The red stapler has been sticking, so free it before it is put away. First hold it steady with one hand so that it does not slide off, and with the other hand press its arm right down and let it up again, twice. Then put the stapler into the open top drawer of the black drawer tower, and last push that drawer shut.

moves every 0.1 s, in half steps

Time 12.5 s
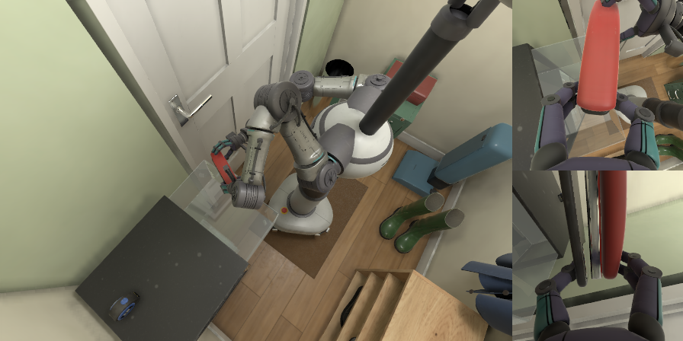C568 R471672334425495434492402517035t500477595i508525596m492521596e543666400 L484666311470582549586500551022t500516595i508483597m492483596e514609338

R502494501i500501500m500501500 Lt500469479i500531481
R502494501t500502500
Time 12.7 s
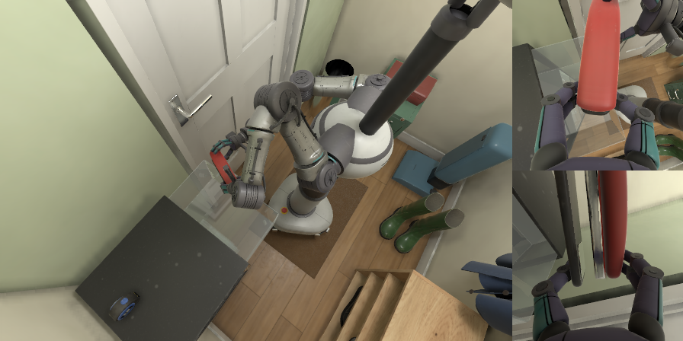C568 R471671334426495433492402516047t500470596i508530597m492527597e543665400 L484666311470582549586500551022t500516595i508483597m492483596e514609338

R500492500t500505499i500497499m500496499 L502498501502500501500
R500492500t500504499i500498499m500496499 Le495504504
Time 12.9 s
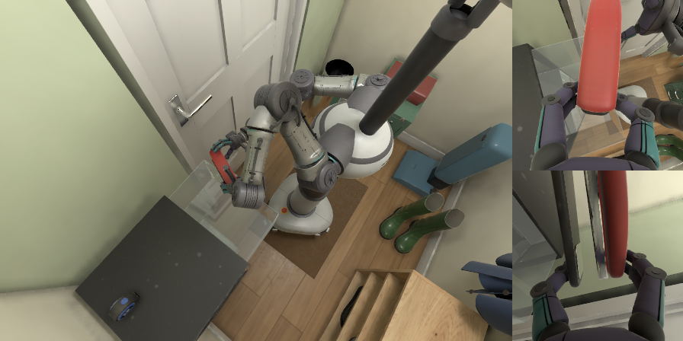C568 R471670334426495433492402516050t500469596i508531597m492529597e543664401 L484666311470582550586500551022t500516595i508483597m492483596e514609338

R500494500t500501500i500501500m500501500
R502496501t500498501i500505500m500505500
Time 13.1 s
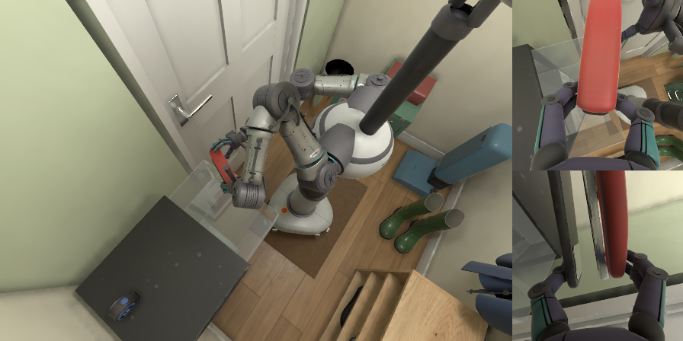C568 R471670335426495433492402516054t500467595i508532596m492530597e543664401 L484666311470581550586500551022t500516595i508483597m492483596e513609338

R502496501t500495501i500509500m500509500
Rt500495501i500509500m500508500
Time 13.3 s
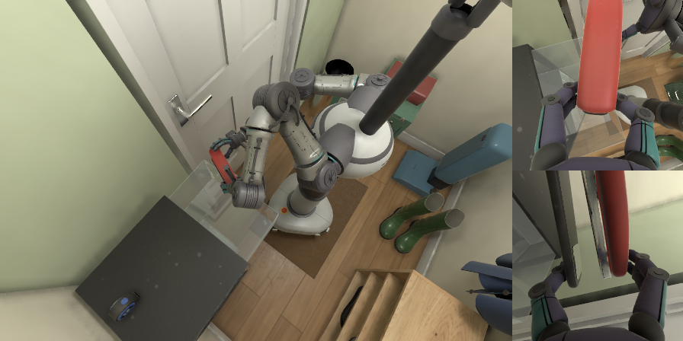C568 R471669335426495433492402516058t500465596i508535597m492533597e543663401 L484666311470581550586500551022t500516595i508483597m492483596e513609338

Ri500504500m500505500
Rt500498500i500499500m500501500
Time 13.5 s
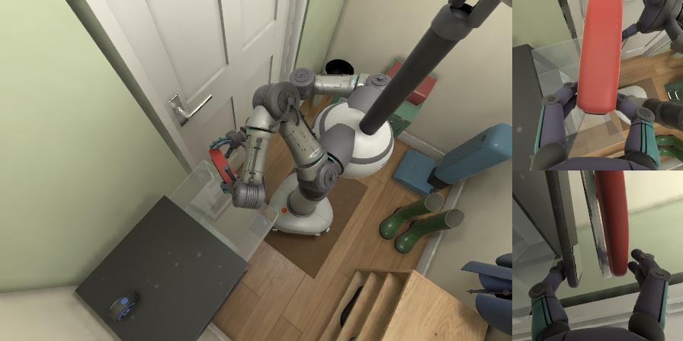C568 R471669335426495433492402516067t500462596i508541597m492538597e543663401 L484666311470581550586500551022t500516595i508483597m492483596e513609338

R500500500t500506500i500498500m500498500
Rt500507500i500495500m500496500
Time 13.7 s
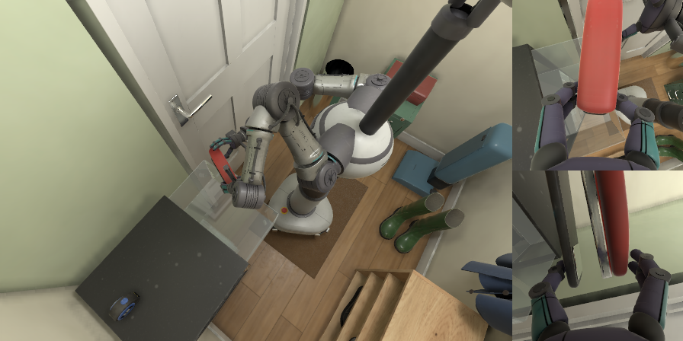C568 R471669335426495433492402516067t500461596i508540597m492539597e543663401 L484666311470581550586500551022t500516595i508483597m492483596e513609338

R501502498t500505500i500495500m500495500
Rt500501500i500495500m500495500
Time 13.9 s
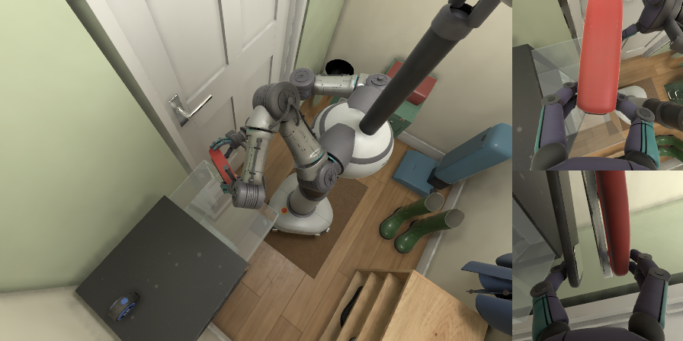C568 R471669335426495433492402516060t500466596i508538597m492537597e543664401 L484666311470581550586500551022t500516595i508483597m492483596e513609338

R500502500i500495500m500495500
R500504500i500494500m500495500
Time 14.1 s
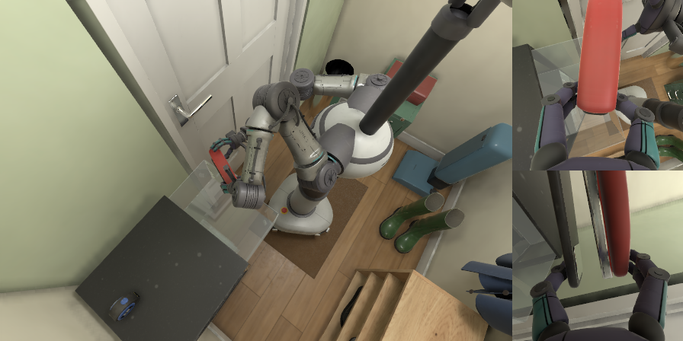C568 R471670335426495433492402516057t500466596i508535597m492534597e543664401 L484666311470581550586500551022t500516595i508483597m492483596e513609338

Rt500502500i500499500m500495500
R501502498t500506500i500494500m500495500
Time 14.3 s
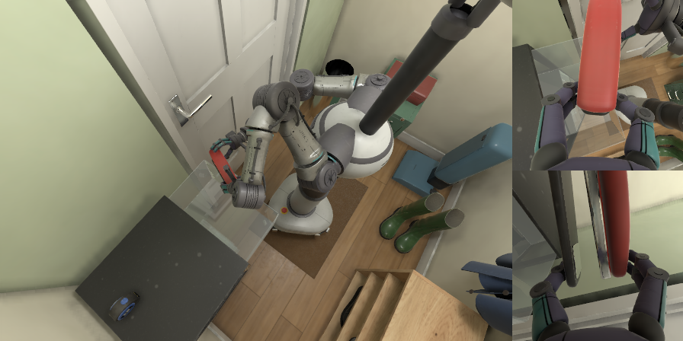C568 R471670335426495433492402516057t500465596i508534596m492532597e543664401 L484666311470581550586500551022t500516595i508483597m492483596e513609338

R501502498t500523497i500482499m500483499
Rt500537488i500469494m500471494
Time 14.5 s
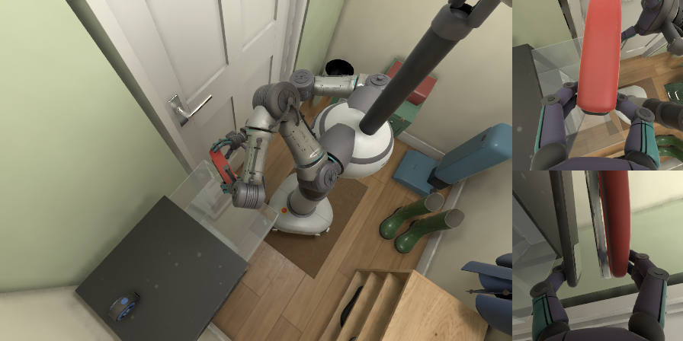C568 R471671334425495433492402516052t500468596i508533596m492531597e543665400 L484666311470581550586500551022t500516595i508483597m492483596e513609338

R501502498t500538485i500467492m500468492
R501504498t500533484i500465487m500468487
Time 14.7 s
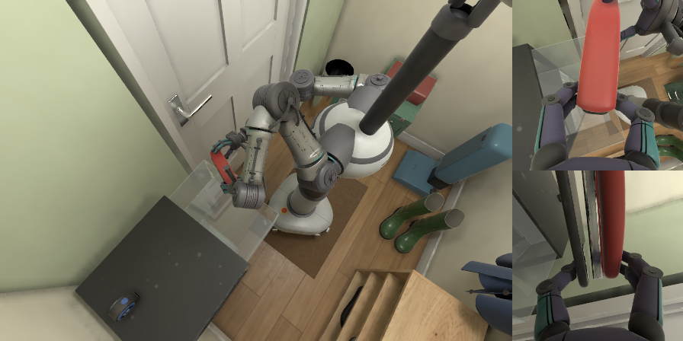C568 R471671334425495434492402516035t500478596i508526596m492523597e543665400 L484666311470581550586500551022t500516595i508483597m492483596e513609338

Rt500534480i500465485m500468486
R501502498
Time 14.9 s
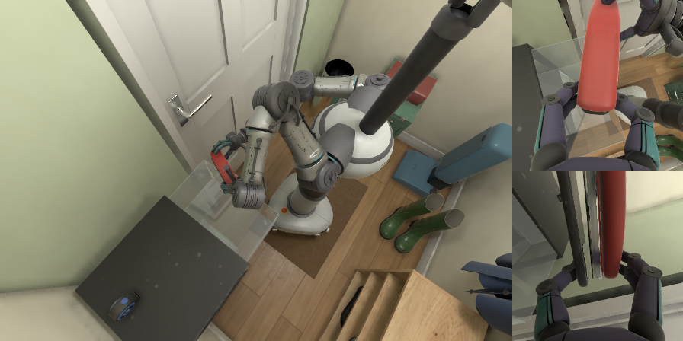C568 R471671334425495434492402517034t500478595i508525596m492522596e543665400 L484666311470581550586500551022t500516595i508483597m492483596e513609338

Rm500470487
R503502500
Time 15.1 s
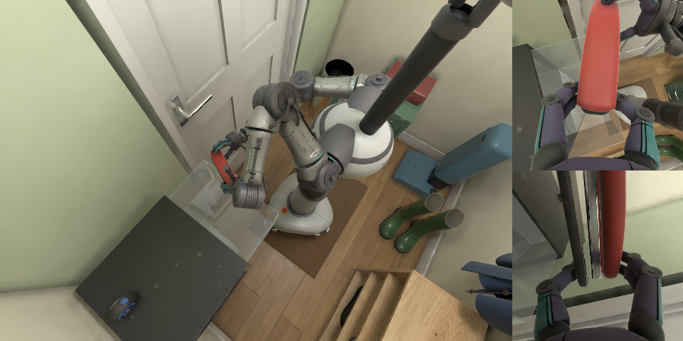C568 R471671334425495434492402517034t500478595i508525596m492522596e543666400 L484666311470581550586500551022t500516595i508483597m492483596e513609338

L500498500
hold
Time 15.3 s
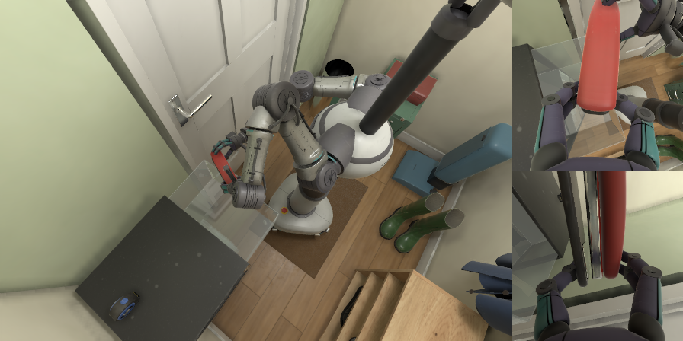C568 R471671335425495434492402517034t500478595i508525596m492522596e543666400 L484666311470581550586500551022t500516595i508483597m492483596e513609338

hold
R501498498t500520493i500481496m500483496
R501496498t500499500i500499500m500499500
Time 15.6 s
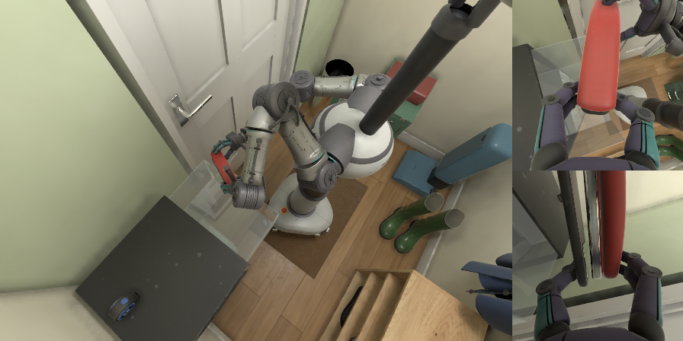C568 R471671335425495434492402517034t500478595i508525596m492522596e543666400 L484666311470581550586500551022t500516595i508483597m492483596e513609338

R501496498i500501500m500501500
R500496500
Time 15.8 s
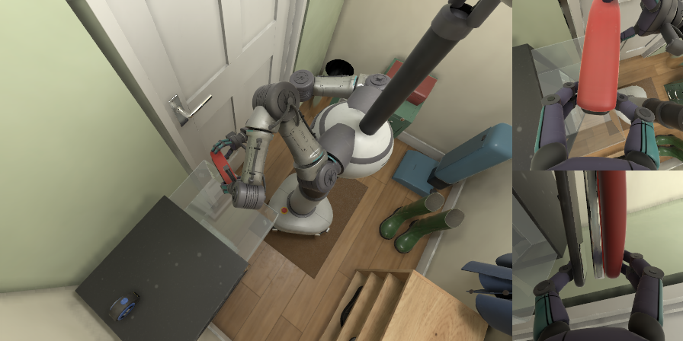C568 R471671334425495434492402517046t500471596i508530597m492527597e543665400 L484666311470581550586500551022t500516595i508483597m492483596e513609338

R500494500t500504500i500497500m500497500
Ri500496500
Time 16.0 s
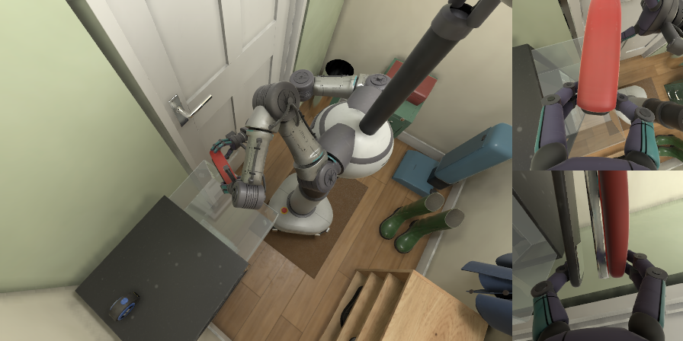C568 R471671334426495433492402517049t500470596i508532597m492529597e543665401 L484666311470581550586500551022t500516595i508483597m492483596e513609338

R502494501t500502500i500499500m500498500 Li500531480m500529486
R502494501t500499500i500502500m500502500
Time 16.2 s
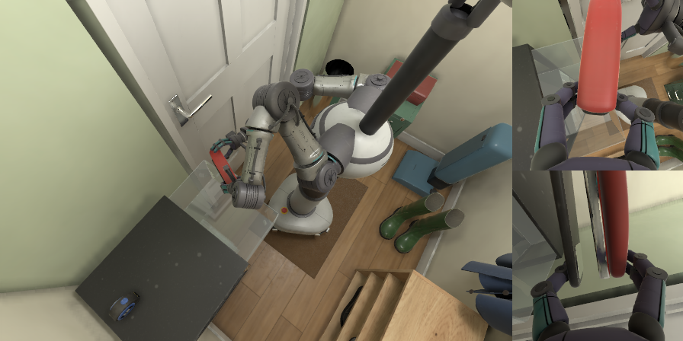C568 R471670334426495433492402516051t500469596i508532597m492530597e543664401 L484666311470581550586500551022t500516595i508483597m492483596e513609338

R500494500t500495500i500506500m500506500
R503496502t500492500i500510500m500509500
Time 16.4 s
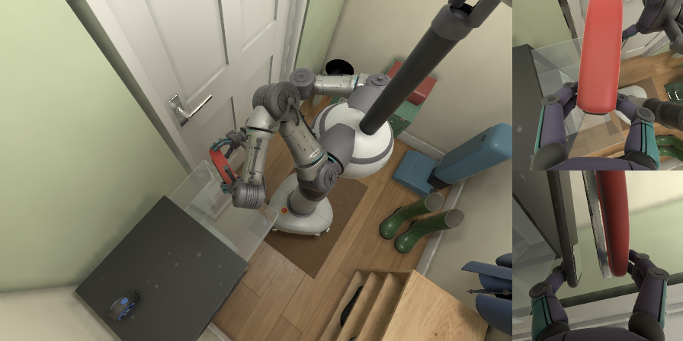C568 R471669335426495433492402516057t500466596i508535597m492533597e543663401 L484666311470581550586500551022t500516595i508483597m492483596e513609338

R515498514t500488499i500512500m500513499
R528500526t500491500i500508500m500508500
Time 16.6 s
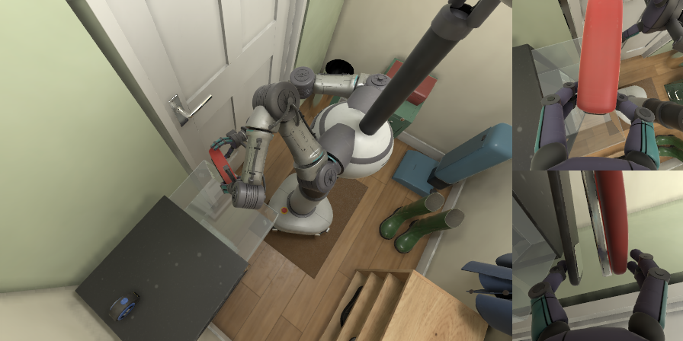C568 R472669336426495433492402516070t500460596i508542597m492540597e543662403 L484666311470581550586500551022t500516595i508483597m492483596e513609338

R534500531t500496500i500502500
R537502531i500498500
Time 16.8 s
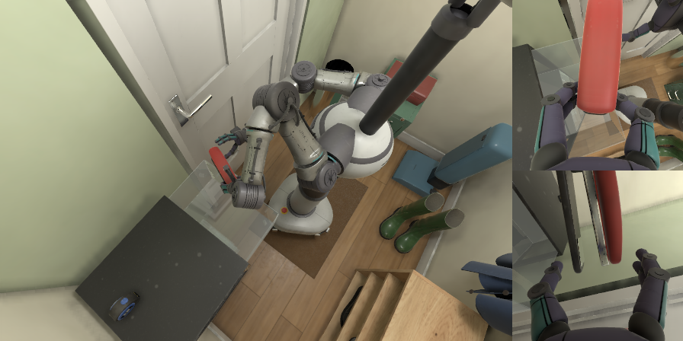C568 R475669338426495433492402516078t500455596i508545597m492544597e545660407 L484666311470581550586500551022t500516595i508483597m492483596e513609338

R537502531m500499500
R533500530
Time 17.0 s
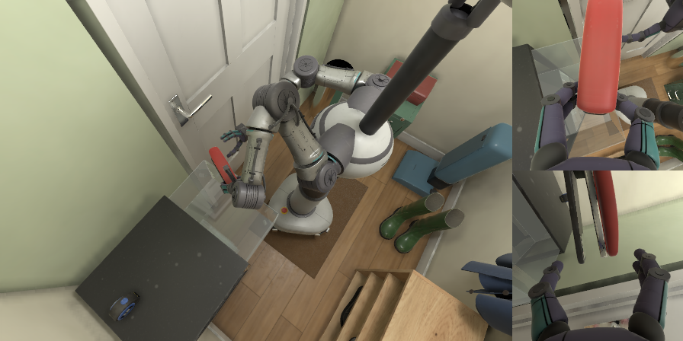C568 R479670342425495434492402516077t500456596i508544597m492544597e547659412 L484666311470581550586500551022t500516595i508483597m492483596e513609338

R520500517
R508500506
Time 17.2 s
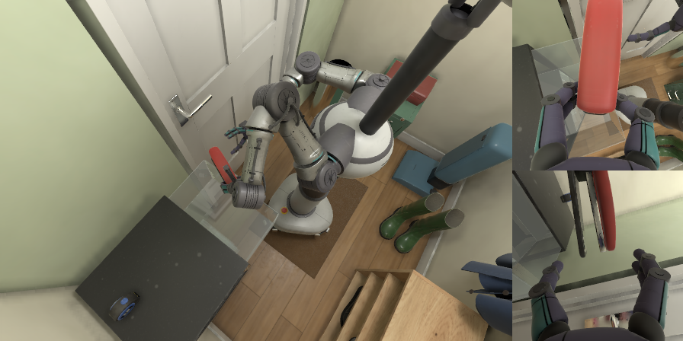C568 R482670345425495434492402516076t500456596i508543597m492543597e548658415 L484666311470581550586500551022t500516595i508483597m492483596e513609338

hold
hold
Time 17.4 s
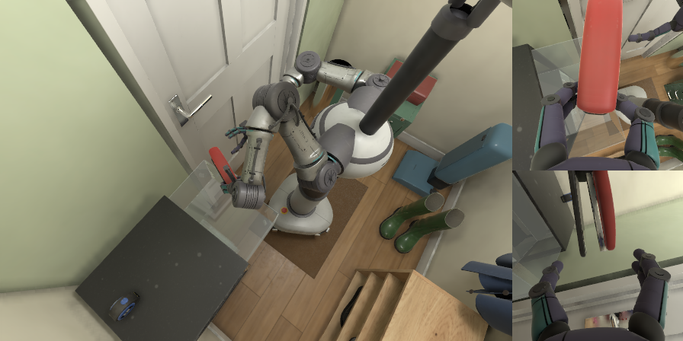C568 R482670345425495433492402516076t500456596i508543597m492543597e549658415 L484666311470581550586500551022t500516595i508483597m492483596e513609338

L496518499500494500500
R500498500 L490540497500488500500
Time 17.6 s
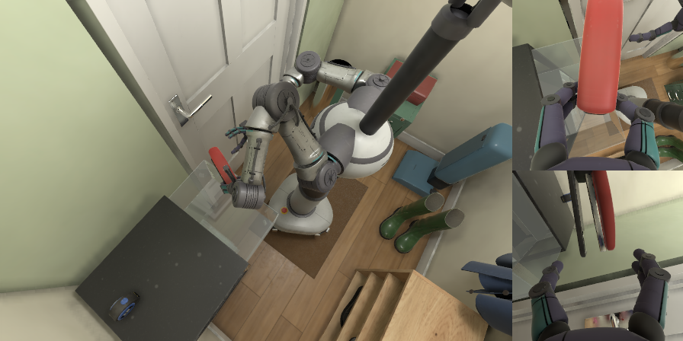C568 R482670345425495433492402516076t500456596i508543597m492543597e549658415 L483667311469581549585500553022t500516595i508483597m492483596e512610338

R502498501498500499500 L484564495500484500500
L482580494500482500500e451538488
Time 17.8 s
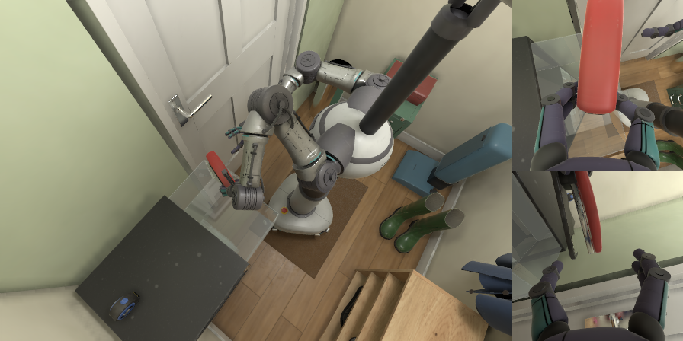C568 R482670345425495433492402517076t500456596i508543597m492543597e549658415 L481674310467582547582500558022t500516595i508483597m492483596e508612337

R502498501 L482592494500484500500e443552482
R500498503498498499500 L483596492502488501500e441556478
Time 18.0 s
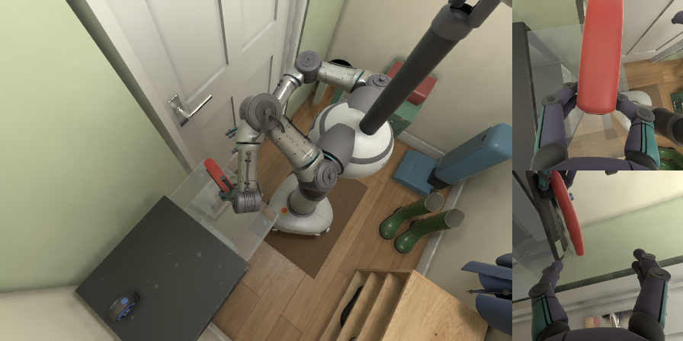C568 R482670345425495434491402517076t500456596i508543597m492543597e549658415 L479684310464582545578500563022t500516595i508483597m492483596e502618336

L485598494502492501500e443562472
R503498502 L486598495500496500500e449568471
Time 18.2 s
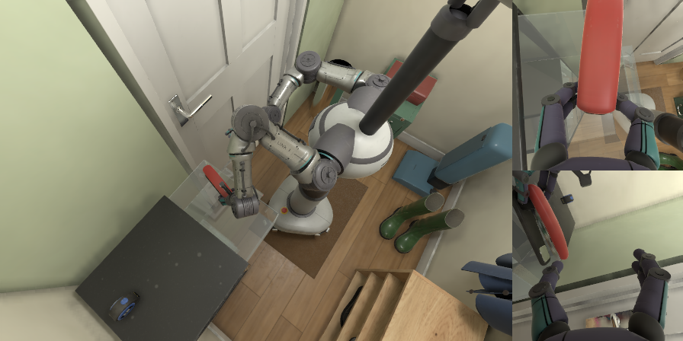C568 R482670345426495433490402518076t500456596i508543597m492543597e549659416 L477695309462581544576500565022t500516595i508483597m492483596e496624333

R503498502 L489600494e455572473
L491600496e461576473
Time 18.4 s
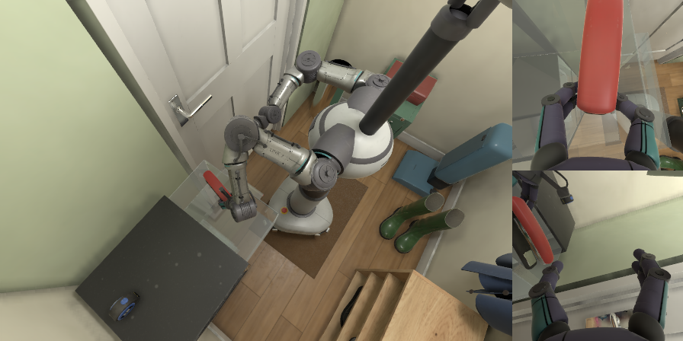C568 R483669346426495433491402518076t500456596i508543597m492543597e549659416 L476703309462582544576500565022t500516595i508483597m492483596e491632330

R502500501498500499500 L489598494e468580473
R503498502 L489598494
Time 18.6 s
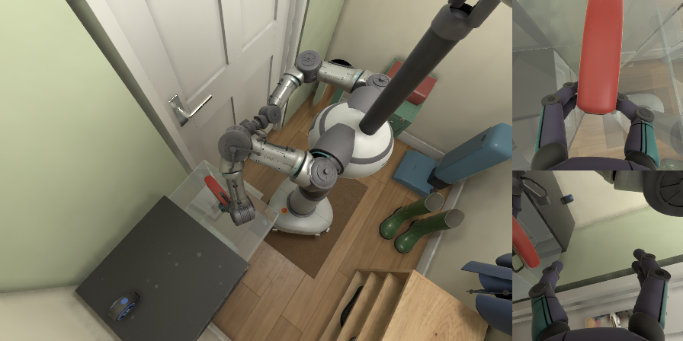C568 R483669346426495433490402518076t500456596i508543597m492543597e549659416 L475716308462582544576500566022t500516595i508483597m492483596e487641327

L491598496
R500498503500498500500 L491596496
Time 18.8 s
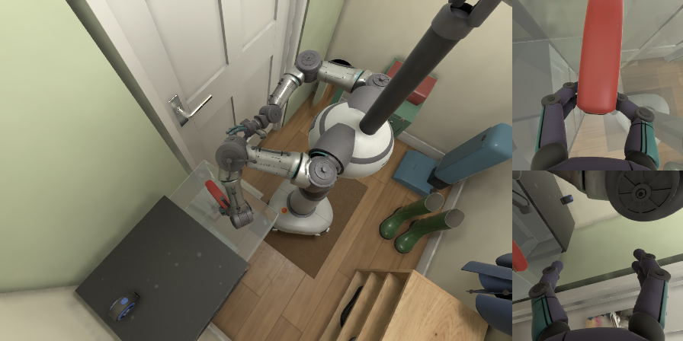C568 R483669346426495433490402518076t500456596i508543597m492543597e549659416 L474727308462582544575500566022t500516595i508483597m492483596e486650324

L491590496
R502498501 L494584498e504572485
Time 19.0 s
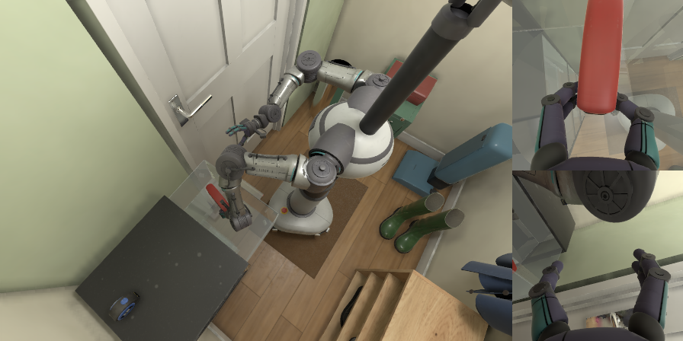C568 R483669346427495432490402518076t500456596i508543597m492543597e550659417 L473738307462582544575500566022t500516595i508483597m492483596e485658321

R504498501498500499500 L498570499e509566492
L500558500
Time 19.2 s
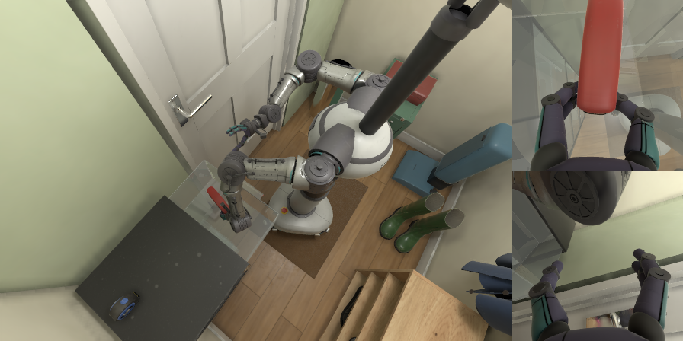C568 R483669346427495432490402518076t500456596i508543597m492543597e550659417 L472744307462582544575500566022t500516595i508483597m492483596e486665320

R502498501 L500546500
L501536498
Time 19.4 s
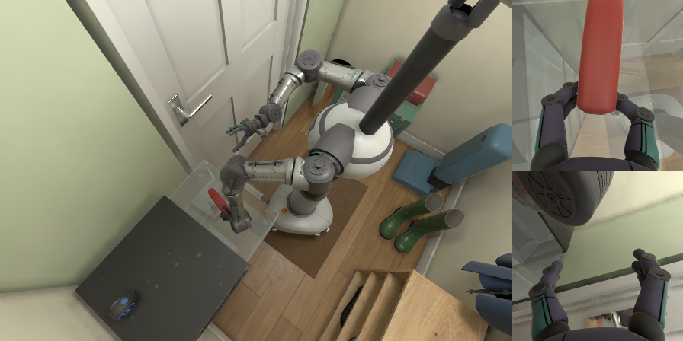C568 R483669346427495432489402519076t500456596i508543597m492543597e550659417 L472750307462582544575500566022t500516595i508483597m492483596e487670319

R500500503 L501528498
L502524501
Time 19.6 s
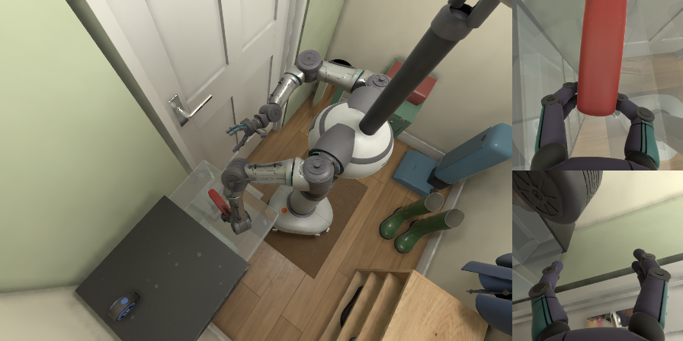C568 R483669346427495432489402519076t500456596i508543597m492543597e550659417 L472754307462581544575500566022t500516595i508483597m492483597e488673318

R502498501 L502514501
R500498500498498499500
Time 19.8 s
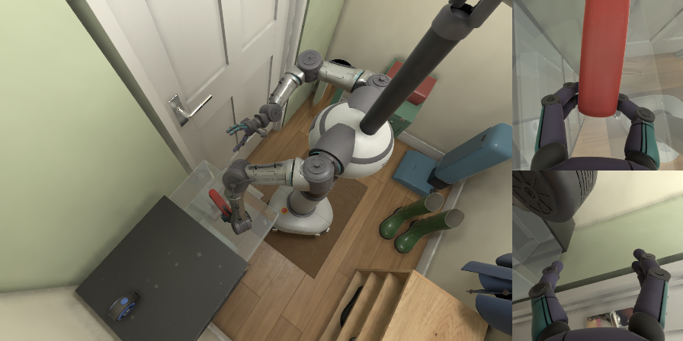C568 R483669347427495432489402519076t500456596i508543597m492543597e550659417 L472755307461581544575500566022t500517595i508484596m492483596e488674318

L500508500
R498500499500500500500
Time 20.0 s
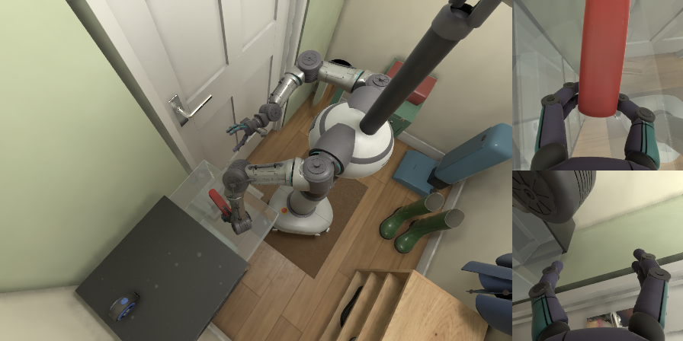C568 R483669347427495432489403519076t500456596i508543597m492543597e550660417 L472755307461581544575501566022t500517595i508484596m492484596e488674318

hold
hold
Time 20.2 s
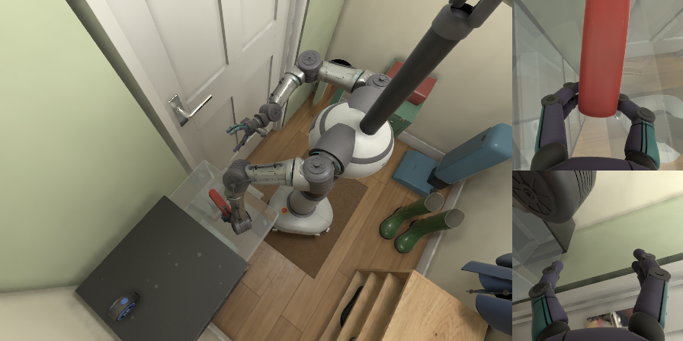C568 R483669347427495432489402519076t500456596i508543597m492543597e550659417 L472755307461581544575501566022t500517595i508484596m492484596e488674318

Lt500467480i500529481m500527487
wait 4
Lt500481493i500517493m500515496
L500506500t500499500i500501500m500501500
R498500499 L500504500t500501500i500499500m500499500
hold
L502502501t500500499m500498501
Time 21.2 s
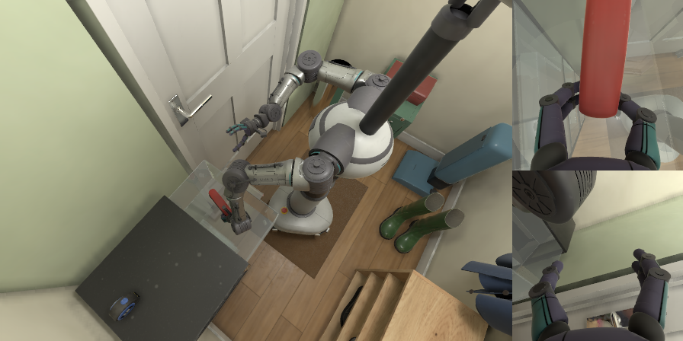C568 R483669347427495432489402519076t500456596i508543597m492543597e550659417 L472756307462581544575500566026t500520596i508482596m492483595e488674318

L502500501i500499500
Lt500504500i500495500m500493501
L502498501t500509500i500490500m500488501
